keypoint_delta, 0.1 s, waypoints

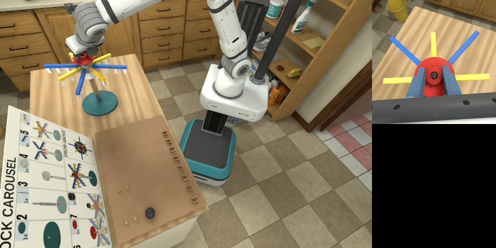R -349 458 646, -49 78 38, 61 0 79, 29. Base. Camera 1605, 7 80 60, 100 -9 0

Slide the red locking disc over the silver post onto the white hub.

R501506500518499522483499477 B500500500
